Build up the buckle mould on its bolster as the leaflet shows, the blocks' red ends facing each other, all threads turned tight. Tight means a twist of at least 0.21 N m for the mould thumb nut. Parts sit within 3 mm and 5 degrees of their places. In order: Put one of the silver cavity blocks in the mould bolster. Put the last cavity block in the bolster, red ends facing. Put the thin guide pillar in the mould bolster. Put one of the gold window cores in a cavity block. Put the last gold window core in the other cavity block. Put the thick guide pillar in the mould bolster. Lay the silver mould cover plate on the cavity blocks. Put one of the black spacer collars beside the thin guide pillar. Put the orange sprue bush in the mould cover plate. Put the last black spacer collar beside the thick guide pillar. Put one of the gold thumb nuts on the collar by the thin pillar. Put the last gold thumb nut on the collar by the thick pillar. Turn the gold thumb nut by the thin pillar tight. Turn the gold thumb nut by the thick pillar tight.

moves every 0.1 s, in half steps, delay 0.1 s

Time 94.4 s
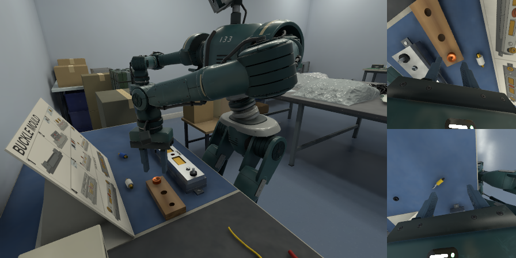C521 R441565479500600500587500549070e447511554 L470582377500600500401500517045e531506337

L502540499
L500522500
L500510500
hold
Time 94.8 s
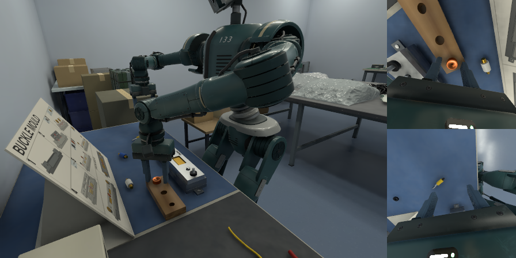C521 R441565479500600500587500550070e447511554 L471589378500600501401500517045e530510338

hold
L500500500
L500500500500500500460
L500500500500500500460
L500500500500500500460
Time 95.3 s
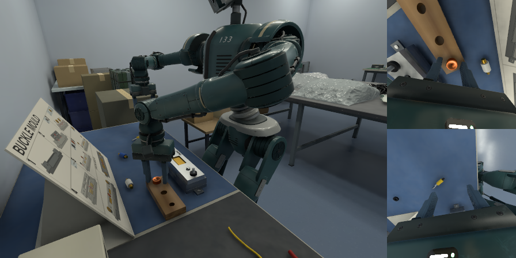C521 R441565479500600500587500549070e447511554 L471589377500600500401500517038e530511338

L500500500500500500467
hold
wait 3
L500494500
L500488500
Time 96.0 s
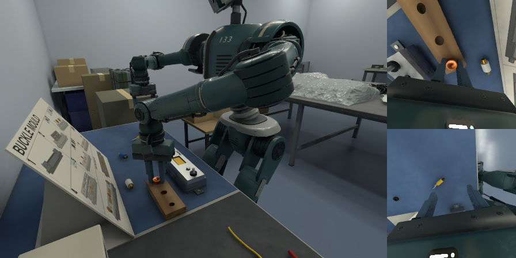C521 R441565479500600500587500549070e447511554 L471589377500600500401500517025e530511338

L500480500
L498472501
L499460503
L502452506
